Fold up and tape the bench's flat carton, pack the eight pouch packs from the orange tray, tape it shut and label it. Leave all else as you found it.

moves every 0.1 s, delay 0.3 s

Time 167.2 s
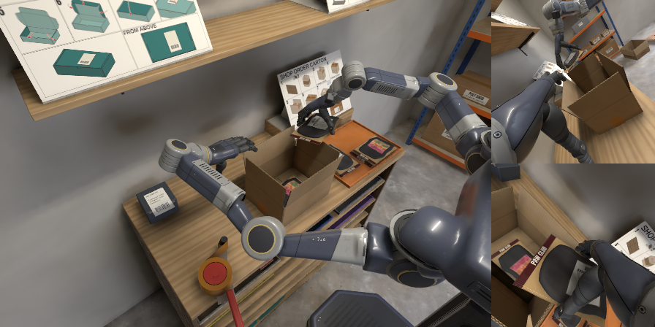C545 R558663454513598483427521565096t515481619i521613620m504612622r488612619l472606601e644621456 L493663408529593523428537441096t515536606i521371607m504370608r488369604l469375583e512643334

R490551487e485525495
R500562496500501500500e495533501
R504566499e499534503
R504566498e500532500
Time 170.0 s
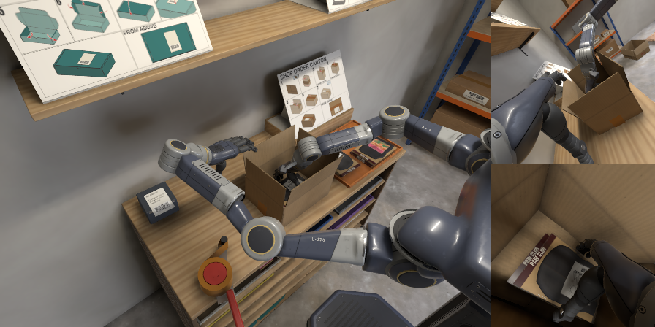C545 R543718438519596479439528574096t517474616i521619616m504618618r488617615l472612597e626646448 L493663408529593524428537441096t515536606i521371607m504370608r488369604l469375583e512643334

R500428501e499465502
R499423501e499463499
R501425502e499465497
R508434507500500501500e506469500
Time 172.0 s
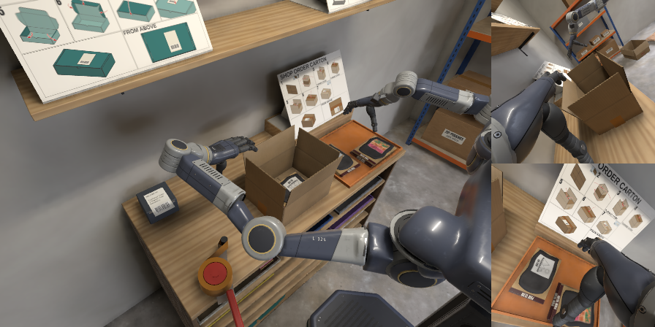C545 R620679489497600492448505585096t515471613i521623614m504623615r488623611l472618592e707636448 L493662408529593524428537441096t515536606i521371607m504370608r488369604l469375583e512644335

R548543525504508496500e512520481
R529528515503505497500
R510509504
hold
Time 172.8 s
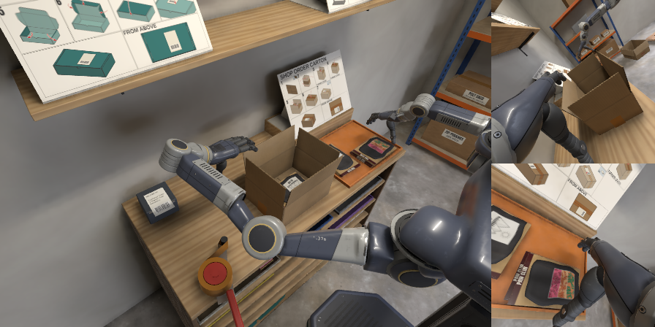C545 R650702502502600500459501591096t515471613i521623614m504623615r488623611l472618592e724650431 L493662408529593524428537441096t515536606i521371607m504370608r488369604l469375583e512643335

hold
hold
hold
R503518497500493500500
R506536495500485500500
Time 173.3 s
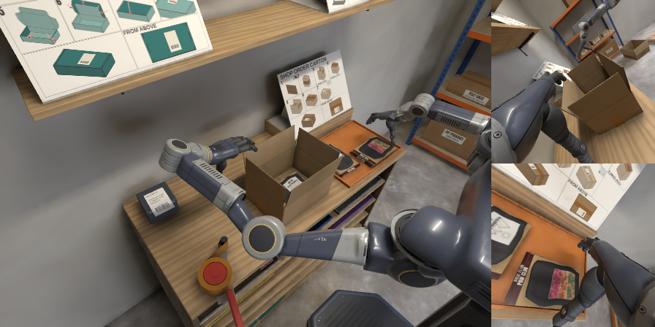C545 R650702502502600500459501591096t515471613i521623614m504623615r488623611l472618592e724650431 L493662408529593523428537441096t515536606i521371607m504370608r488369604l469375583e512643335

R508542495500483501500e501518490
R507540496500485501500e500514493
R504532497500491500500
R502521498
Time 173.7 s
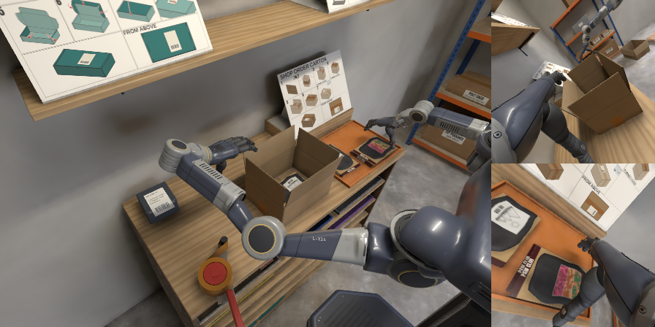C545 R651712501502600500447501584096t515471613i521623614m504623615r488623611l472618592e724654429 L493662408529593524428537441096t515536606i521371607m504370608r488369604l469375583e512643335

R501510499
hold
hold
hold
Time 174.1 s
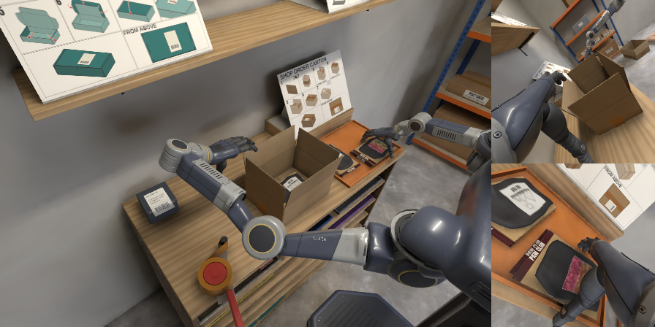C545 R652725500502600499437502578096t515471613i521623614m504623615r488623611l472618592e724659426 L493662408529593523428537441096t515536606i521371607m504370608r488369604l469375583e512643335

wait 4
R501500499t500505503i500494504m500495504r500495504l500495505
hold
Ri500494504m500495504r500495504l500495504
R500500499i500495503m500495503r500495504l500495504
Rt500502501i500495503m500494503r500495503l500491506
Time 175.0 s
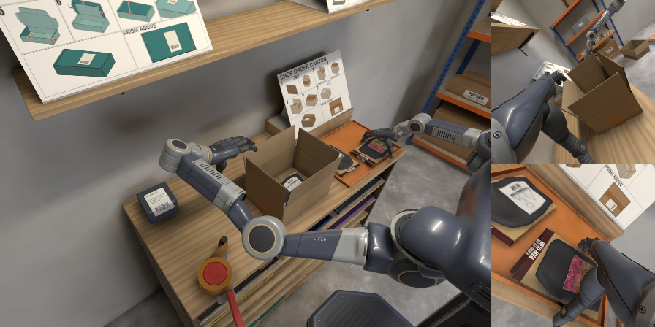C545 R653725500502600500438501578096t515472614i521621615m504622616r488622612l472616593e724660426 L493662408529593524428537441096t515536606i521371607m504370608r488369604l469375583e512643335

Rt500503501i500495503m500494503r500494504l500492505
Rt500504502i500495503m500494503r500494503l500495503
R501502499t500504503i500495503m500494503r500494503
Rt500498500i500499500m500494503r500498500
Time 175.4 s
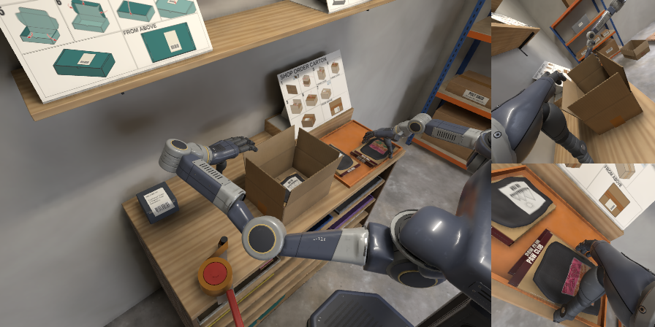C545 R653725500501600500438501578096t515477617i521614619m504617620r488615617l472606601e724660426 L493662408529593524428537441096t515536606i521371607m504370608r488369604l469375583e512643335

Ri500500499m500493503
R501501498m500493503l500503498
R501496498m500493503r500501500
R499474498i500502500m500492503l500503498
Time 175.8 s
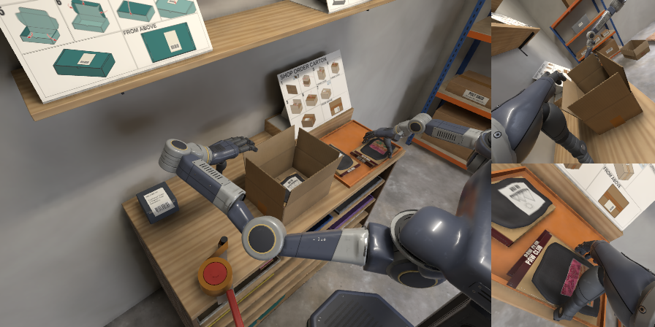C545 R652724501501600501438500578096t515477618i521612621m504614622r488610620l472602604e724660426 L493662408529593524428537441096t515536606i521371607m504370608r488369604l469375583e512643335

R494449497499500500500m500493502l500503498e504472509
R481436489498500501500t500508503i500499500m500499500r500499500e502466513
R466436480496500502500t500515505i500494502m500498500r500498501e496467518
R456440477496499502500t500507504i500493504m500495500r500495502l500497502e488469524
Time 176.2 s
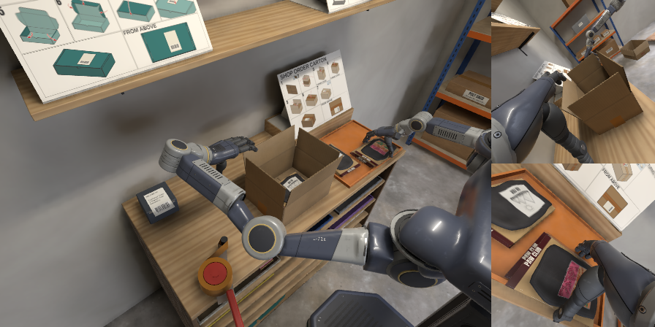C545 R652717500501600500438501578096t515476617i521614620m504607625r488611619l472605602e725654427 L493663408529593523428537441096t515536606i521371607m504370608r488369604l469375583e512643335

R450445478496499502500t500502502i500497502e479469530
R442454481496500502500t500501501i500495502m500495500r500496501e468471536
R436461484497500501500t500505502i500493503m500495500r500494501e457474540
R432465487498499500500i500495501m500495500r500494500l500499501e446473539
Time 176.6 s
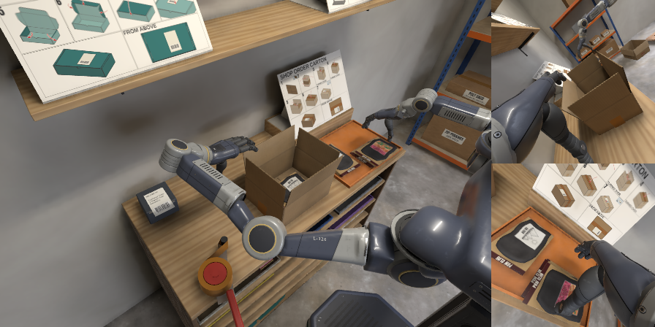C545 R639693494499600496437502578096t515487622i521609622m504603625r488609620l472606601e723643433 L494662408529593524428537441096t515536606i521371607m504370608r488369604l469375583e512643335

R429467487498499499500m500495500r500495500e437474536
R430471482497500499500t500504501i500496500m500495500r500495500e434478529
R432476475498500498500t500506501i500496500m500495500r500495500l500497502e432479521
R436485464498499496500i500496500m500495500r500495500e432480513
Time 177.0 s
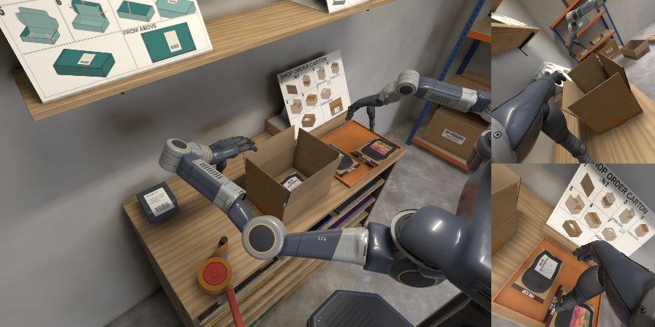C545 R612675486498600492437505577094t515490624i521601626m504596625r488602622l472603603e706631449 L493662408529593523428537441096t515536606i521371607m504370608r488369604l469375583e512643335

R439490454498499495500t500504500i500497500m500495500r500495500l500497502e430482506
R441494449497500495500t500503500i500497500m500495500r500495500l500497501e428486499
R441496447497500494500t500503500i500497500m500495500r500495500l500496502e426490491
R443498447497499494500t500503500i500497500m500495500r500495500l500495502e425492483
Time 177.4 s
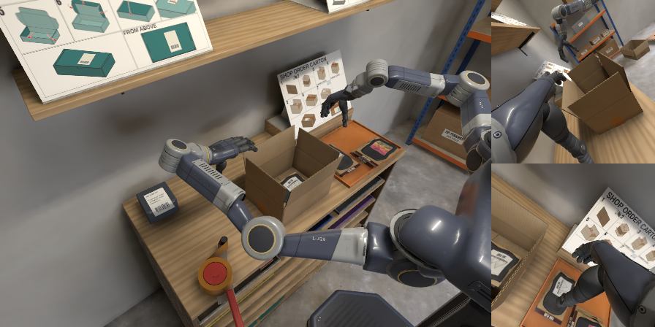C545 R582665475503599487437511577082t515496625i521595626m504590625r488595621l472601604e677621459 L493663408529593523428537441096t515536606i521371607m504370608r488369604l469375583e512643335

R446500449497499495500i500497500m500495500r499495500l500495502e429497477
R457513459498499496500t499503500i500497500m500495500r499495500l500497501e445507479
R471530470499499497500i500496500m500495500r500495500l500492501e461515484
R487547484t500502500m500495500r500495500e480523494
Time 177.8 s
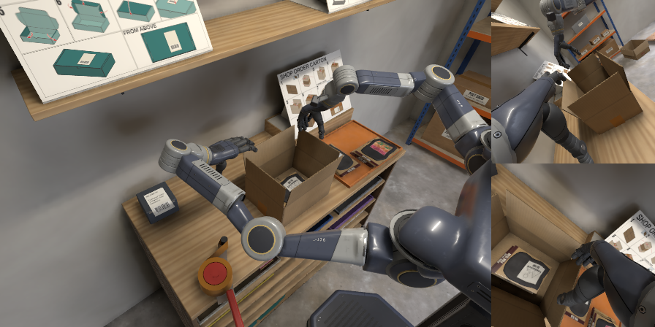C545 R556663453512598483438521576072t516500625i521592626m504584625r488589621l473595607e645615455 L493663408529593524428537441096t515536606i521371607m504370608r488369604l469375583e512644334

R498559494t500502500i500496500m500495500r500495500l499494500e494531502
R503565499t500502500i500496500m500495500r500495500l499494500e499534504
R504566499t500502500i500496500m500495500r500495500l500494500e498534502
R503565498t500502500i500496500m500495500r500495500l500494500e497533499
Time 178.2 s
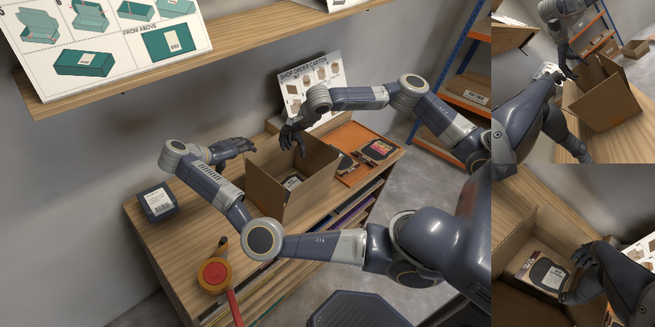C545 R542675439518597481439526575064t515503625i521587626m504577625r487582621l473585609e627621448 L493663407529593524428537441096t515536606i521371607m504370608r488369604l469375583e512643334

R503561497t500502500i500496500m500495500r500495500l500494500e497532497
R503545498t500502500i500496500m499495500r500495500l500494500e496526496
R503527499t500503500i500495500m499495500r500495500l500494500e498516497
R503513500t500503500i500495500m500495500r500495500l500494500e497506498
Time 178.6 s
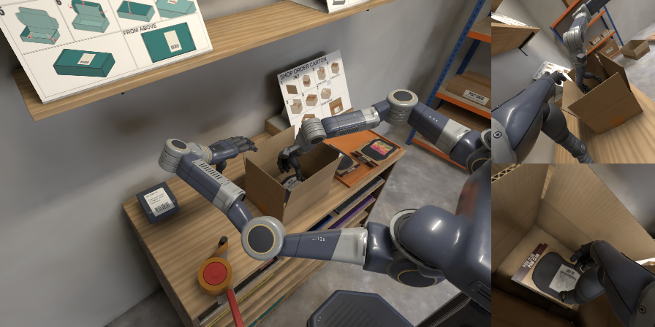C545 R543704438517597481438526574056t515505625i521582626m505571625r487576621l473578609e627635449 L493663408529593524428537441096t515536606i521371607m504370608r488369604l469375583e512644334

Rt500504500i500494500m500495500r500495500l500495500e498502499
Rt500504500i500494500m500495500r500495500l500495500
Rt500506500i500494500m500495500r500495500l500495500
Rt500507500i500494500m500495500r500495500l500495500
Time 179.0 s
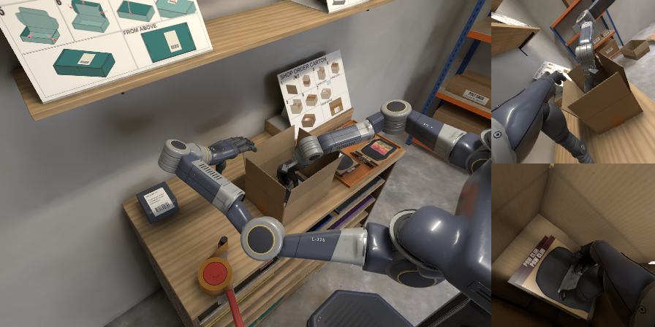C545 R543718438517597481438525575047t515508625i521576626m504564625r487569621l472570609e626642448 L493663408529593524428537441096t515536606i521371607m504370608r488369604l469375583e512643334

Rt500508500i500494500m500495500r500495500l500495500
Rt500508500i500494500m500495500r500495500l500495500
Rt500508500i500494500m500494500r500495500l500495500
R501499500t500509500i500494500r500495500l500495500
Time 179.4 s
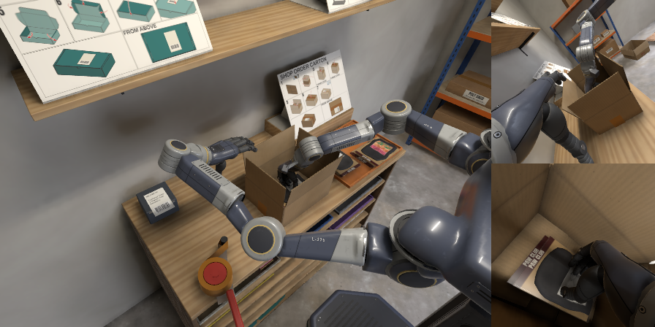C545 R543718438517597481438525575033t515515625i521568626m504558625r487563621l472564609e626642448 L493663408529593524428537441096t515536606i521371607m504370608r488369604l469375583e512643335

Rt500509500i500494500r500495500l500495500
Rt500508500i500494500r500495500l500496500
Rt500508500i500494500r500496500l500497500
Rt500508500i500494500
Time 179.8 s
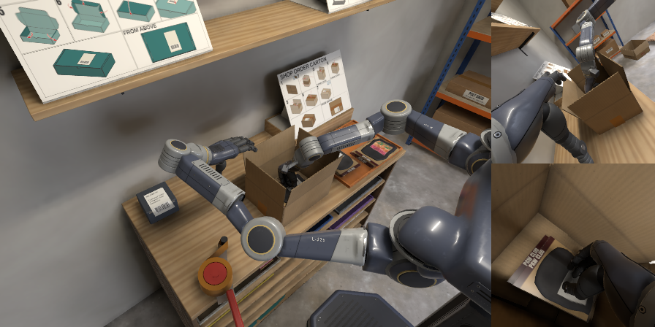C545 R543718438517597481438525575016t515525625i521560626m504551626r487557622l472557609e626642448 L493663408529593524428537441096t515536606i521371607m504370608r488369604l469375583e512643334

Rt500496500i500510500m500513500r500512500l499512500
Rt500485499i500518500m500525501r500522500l500517500
R501500500t500477499i500523500m500525500r500526500l500525500
Rt500474500i500524500m500521500r500525500l500525500
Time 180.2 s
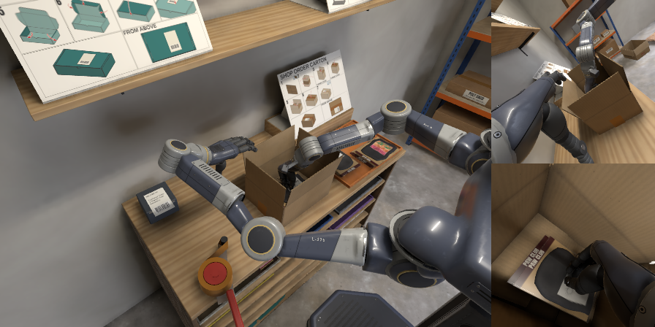C545 R543718438517597481438525575001t515535625i521553626m504550626r487551622l472553609e626642448 L493663408529593524428537441096t515536606i521371607m504370608r488369604l469375583e512643334

R502497500t500474500i500533499m500523500r500525500l499524498
R502494500t500477499i500542494m501533498r500524500l500520494
R501484501t500477494i500546484m501535492r501523496l501520490
R500468501t500478491i500533481m500526490r500525489l500523484
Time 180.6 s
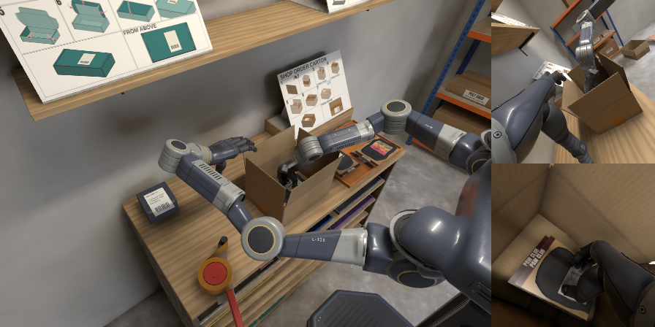C545 R543718438517597481438525575055t515509625i521577626m504581626r487584622l472586610e626642448 L493662407529593524428537441096t515536606i521371607m504370608r488369604l469375583e512643334

R500449501t500481490i500512491m500514491e500475502
R501433500t498489493i500497500r500510494e501465501
R500424500t500495496m500502498r500504497l500504497e501463499
R500423501i500496502r500502499e498463495
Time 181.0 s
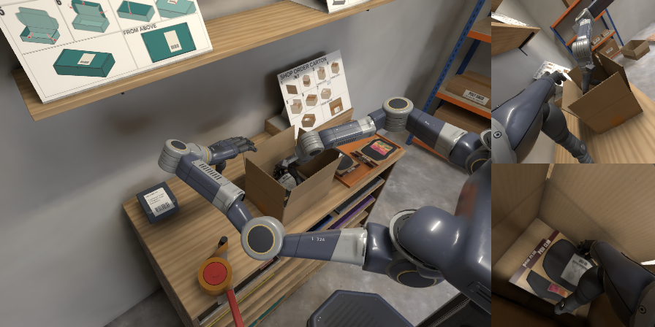C545 R543710438517597481438525575096t515482620i521626613m504617619r488612618l472610599e627639449 L493663408529593523428537441096t515536606i521371607m504370608r488369604l469375583e512643335

R505431507
R516445515500500501500
R531464528501500503500
R547484541502500505500e553494521
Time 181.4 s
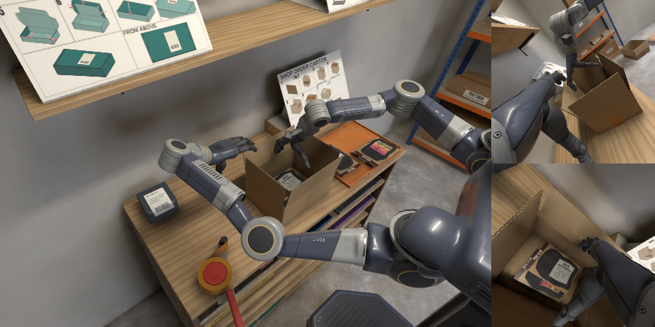C545 R542679439516597481438525575096t515471613i521623613m504623615r487623611l471619590e628623449 L493662407529593524428537441096t515536606i521371607m504370608r488369604l469375583e512643334

R556497549503501506500e566499521
R559502551503501506500e569507516
R559504550502501506500e569514510
R559504548502500506500e567517503
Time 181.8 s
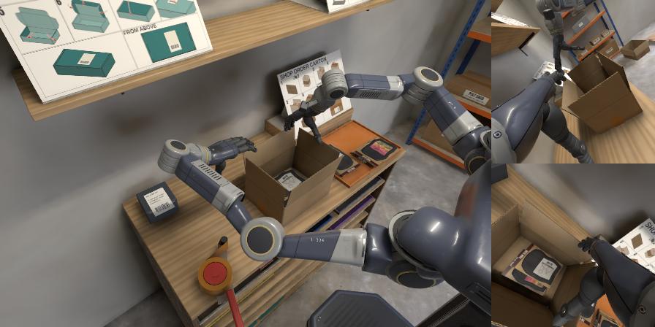C545 R554663451512598483437521575096t515471613i521623613m504623615r487624611l472618591e643616454 L493663408529593524428538441096t515536606i521371607m504370608r488369604l469375583e512644335

R561507543503500505500e565518496
R564513535503501504500e563519489
R567520526502501503500e563521482
R570526517502500501500e559522476
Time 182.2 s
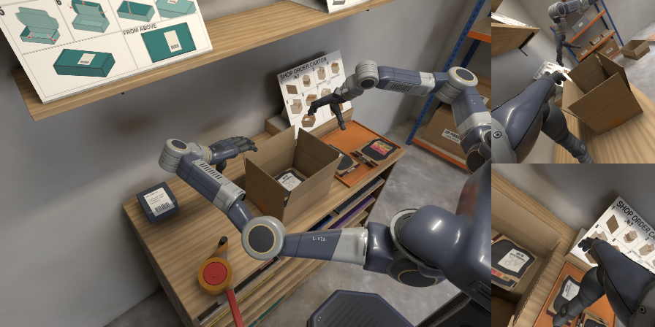C545 R582664475502599488436511576096t515471613i521623613m504623615r487624611l472618591e681622458 L493662408529593524428537441096t515536606i521371607m504370608r488369604l469375583e512643334

R571529513502500500500e556524470
R570531512502501500500e552527464 Le500498503
R567533514503501500500e543527463
R563537518503500499500e533526465
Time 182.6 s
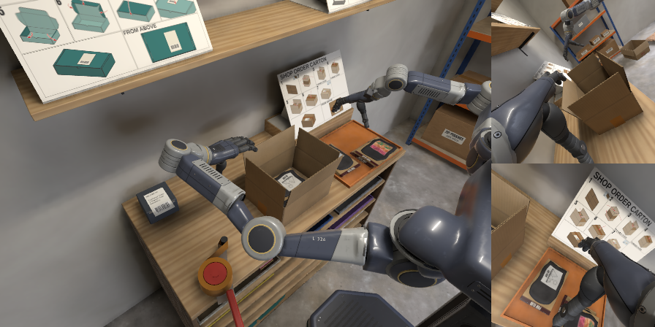C545 R608673486498600491437506577096t515471613i521623613m504623615r487624611l472618591e702629451 L493662408529593524428537441096t515536606i521371607m504370608r488369604l469375583e512644335

R558541522503500497500e522524472
R553544526504501497500e513525478
R540535522504501497500e506518487
R519517510
